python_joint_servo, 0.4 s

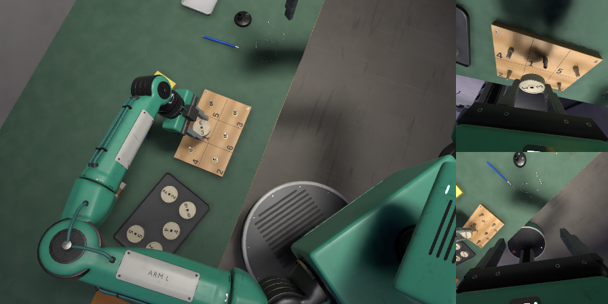R joints 118 38 -94 93 -67 101 -123, 578 -187 334, 0 0 -100, 0 -100 0, 110. L joints 102 41 -111 97 128 -77 85, 534 162 99, -39 -32 -87, 65 -76 -1, 49. Torso joints 553. Camera 264 245 978, 18 -12 -98, -55 -83 0
right.servo_j([2.059, 0.661, -1.649, 1.631, -1.173, 1.767, -2.147])
right.gripper.move(0.110)
left.servo_j([1.781, 0.724, -1.945, 1.689, 2.240, -1.336, 1.492])
left.gripper.move(0.049)
torso.move(0.553)

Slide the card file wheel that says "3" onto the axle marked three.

right.servo_j([2.059, 0.662, -1.649, 1.632, -1.172, 1.767, -2.146])
left.servo_j([1.717, 0.511, -1.892, 1.504, 2.251, -1.373, 1.439])
left.gripper.move(0.039)
